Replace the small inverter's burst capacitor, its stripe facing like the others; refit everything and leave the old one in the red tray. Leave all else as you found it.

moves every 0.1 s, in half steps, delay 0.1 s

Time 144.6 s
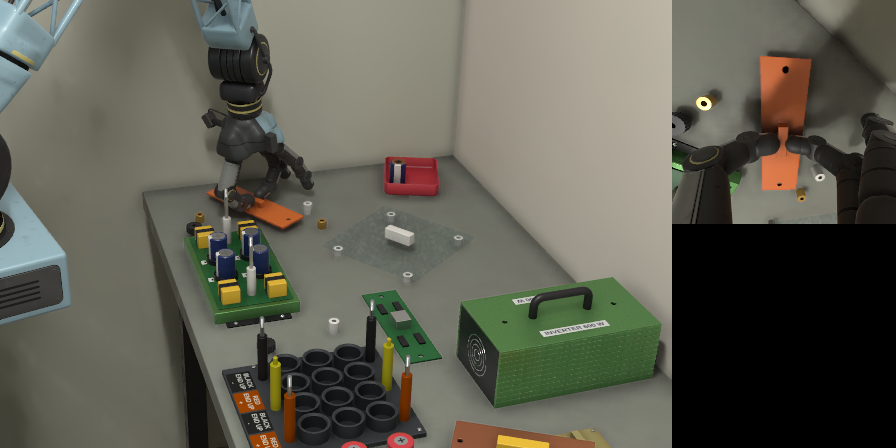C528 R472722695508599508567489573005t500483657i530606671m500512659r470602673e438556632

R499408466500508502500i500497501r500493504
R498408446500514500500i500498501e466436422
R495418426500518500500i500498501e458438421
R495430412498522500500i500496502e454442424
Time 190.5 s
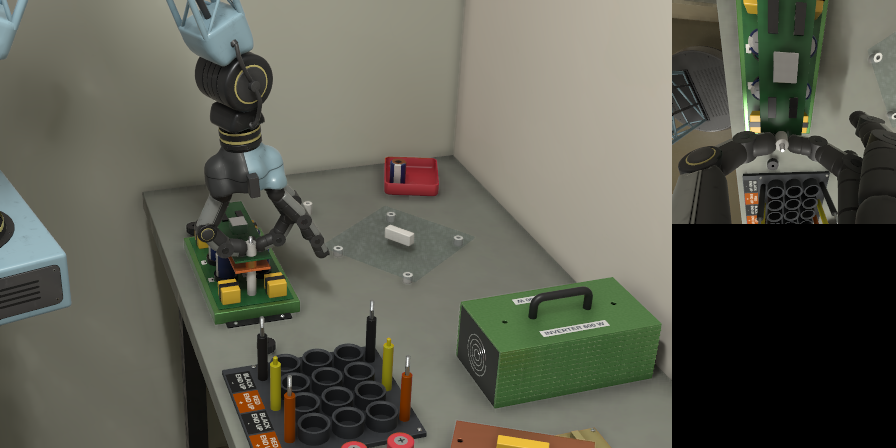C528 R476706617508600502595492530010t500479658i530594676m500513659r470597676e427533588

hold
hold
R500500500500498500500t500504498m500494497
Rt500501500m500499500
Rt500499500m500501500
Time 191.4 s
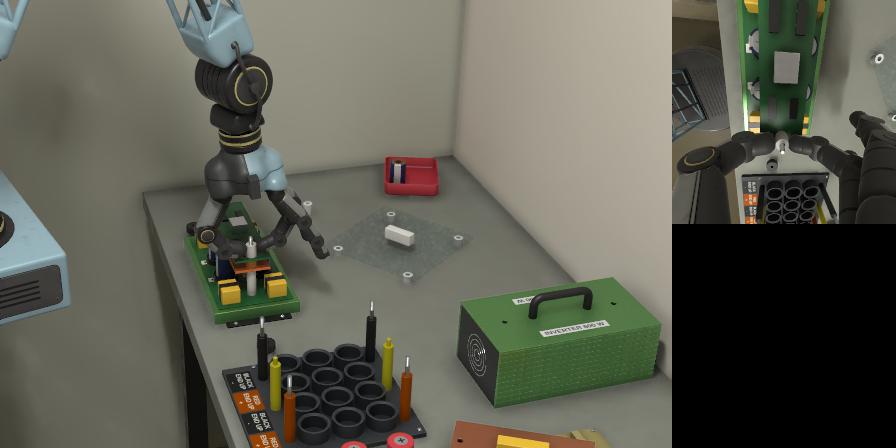C528 R476707617508600502595492531014t500478658i530594676m500515660r470597676e427533588

R500494500t500491501i500516492m500511500r500514492
R500480500t500489500i500520489m500514500r500517490
R500464500t500492500i500516490m500510500r500516489
R500436500500502500500t500497500i500516489r500514490
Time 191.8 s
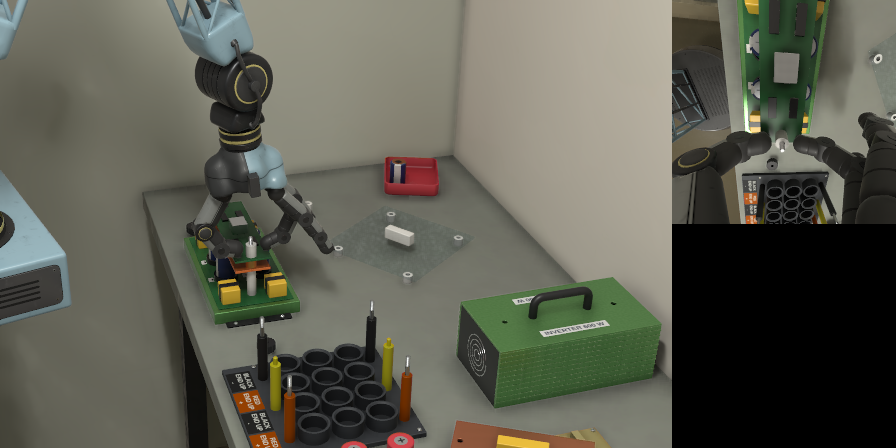C528 R476704617508600502595492531033t500469658i530610668m500526660r470611668e423531586

R500416502i500510493r500511491
R505414518500498500500t500501500i500508494r500508494
R510434541500496500500i500503497
R521472572500492500500r500504497
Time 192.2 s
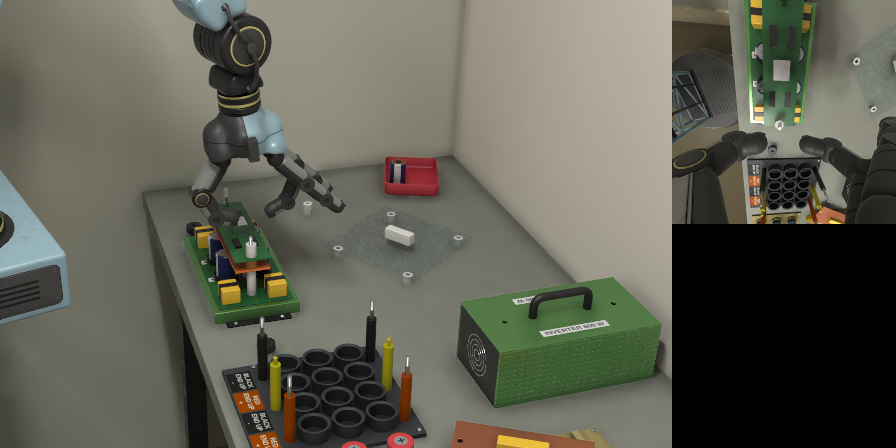C528 R476690618509600502595491530038t500468658i530622660m500529660r470621660e412527581

R524508596500490500500i500502498r500502498
R526536607500490500500
R528546609500490500500e582536561
R528550607502490498500r500502498
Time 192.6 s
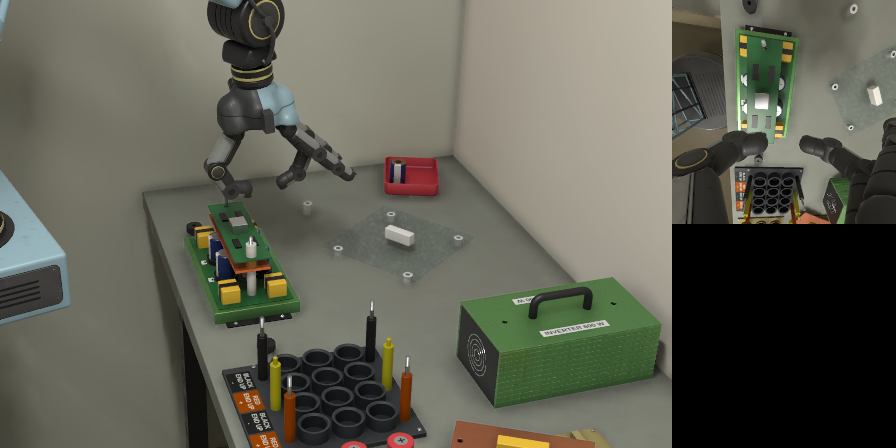C528 R480689635508600503593491536037t500468658i530624657m500529660r470623658e417530587

R528552605504490497500r500503497
R526552605504488497500
R526552607502488498500
R528552607502490498500
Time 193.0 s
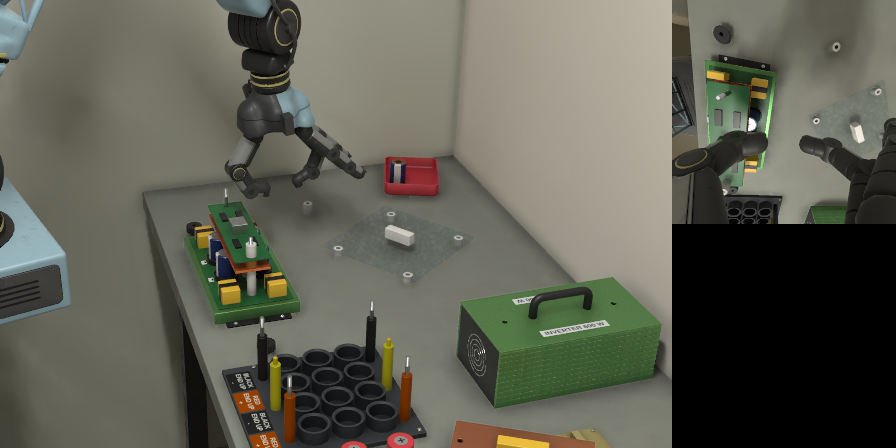C528 R486701659509600504590491544037t500468658i530625657m500529660r470622659e435541605

R528552605504490497500
R527550603504490497500
R527548601503490495500
R524548594504490497500
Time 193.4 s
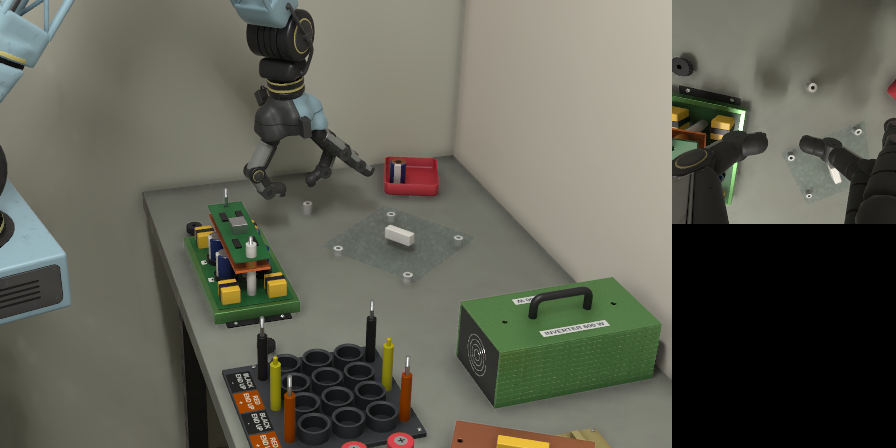C528 R492711680509599505586490550037t500468658i530625657m500529660r470622659e444552620

R520544578502492498500
R515538550502496498500
R509530531502498498500
R504518512
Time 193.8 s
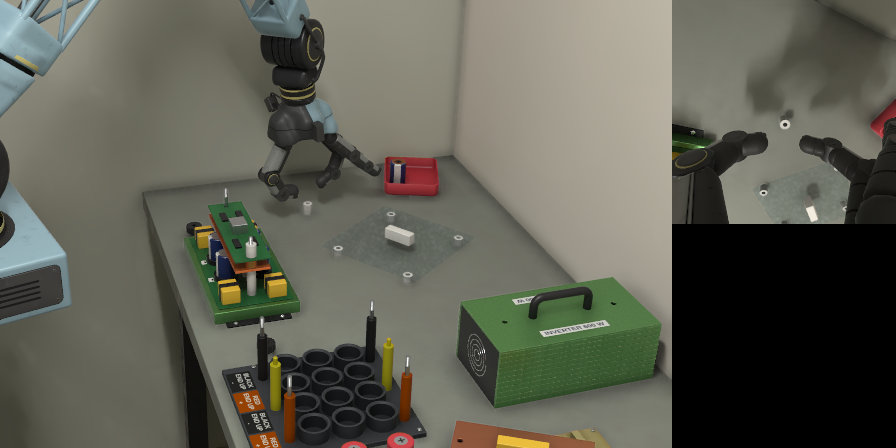C528 R495720694510599506584489553037t500468658i530625657m500529660r470622659e448561629

R502506502
hold
hold
hold
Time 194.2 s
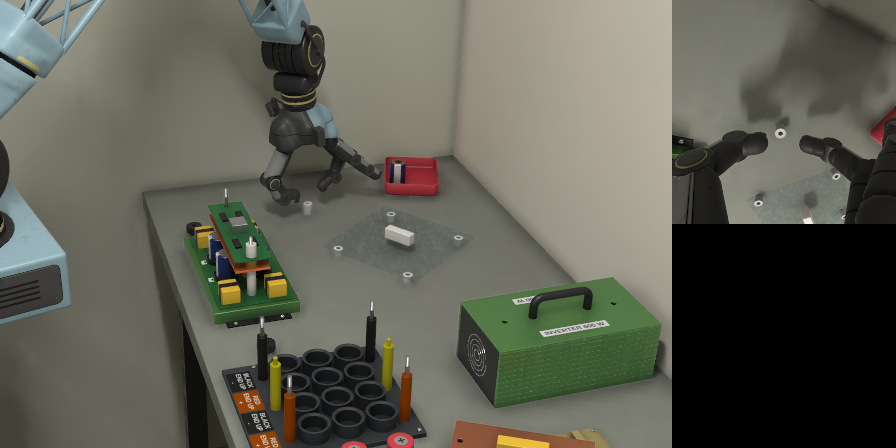C528 R495721695510599506584488553037t500468658i530625657m500529660r470622659e448562629

R500512498t500502500m500499500r500503497
R498522498t500505500m500495500
R498530498
R498528498t500504500m500496500r500503497
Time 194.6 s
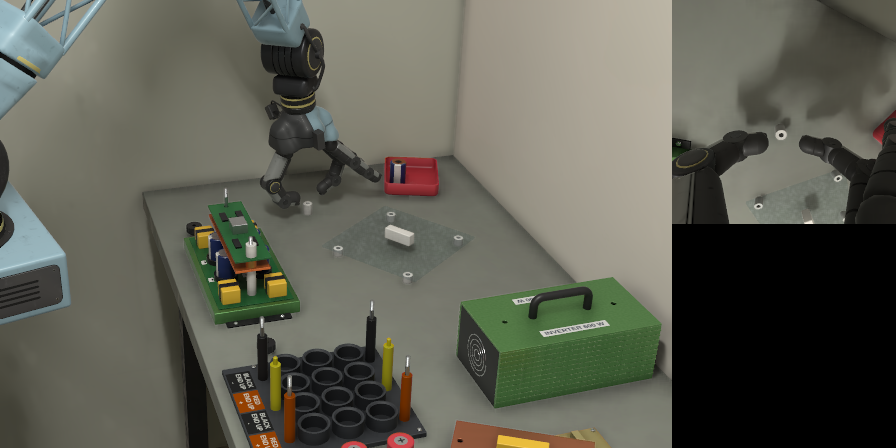C528 R495723695510599506584488553035t500470658i530625657m500528660r470622660e449563630

R500522498t500503500m500496500
R500516500m500496500
R500508500t500503500m500496500
Rt500503500m500496501
